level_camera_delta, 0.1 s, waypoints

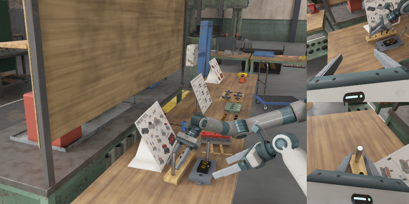R 115 713 1257, -52 73 -45, -65 1 76, 50. L 285 565 981, -64 63 44, 56 0 83, 128. Base. Camera 798, 1 29 96, 100 -2 0

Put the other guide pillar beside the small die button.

R493507494500500500500 L500500500500500500500 B500500500
